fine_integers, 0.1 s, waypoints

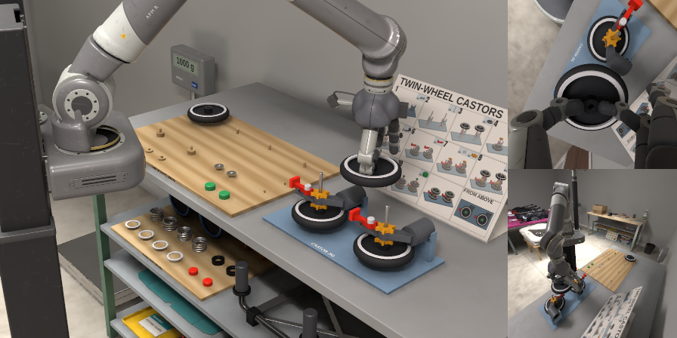R 625 -210 209, 1 2 -100, 63 78 2, 22, tips 0 -26 158, 30 100 174, 0 20 160, -30 101 173. Base. Camera -78 -1481 907, 29 85 -44, 95 -32 0
62530,-20969,20920,10515,29601,366,2205,0,-2579,15774,3034,10049,17394,0,1956,15989,-3034,10101,17321,0,0,0

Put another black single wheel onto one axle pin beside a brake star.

62913,-23822,21001,10526,29561,319,807,0,-2271,15666,3034,10040,17402,0,1542,15779,-3034,10065,17339,32,0,1
